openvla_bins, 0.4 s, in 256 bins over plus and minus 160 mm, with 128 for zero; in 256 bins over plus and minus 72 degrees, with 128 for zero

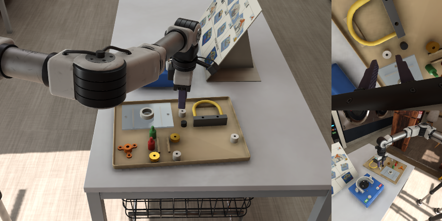R 50 -32 1107, -1 76 65, -14 64 -76, 37. Base. Camera 750, 0 -77 -64

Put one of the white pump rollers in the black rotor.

126 151 124 128 128 128 86 128 128 128
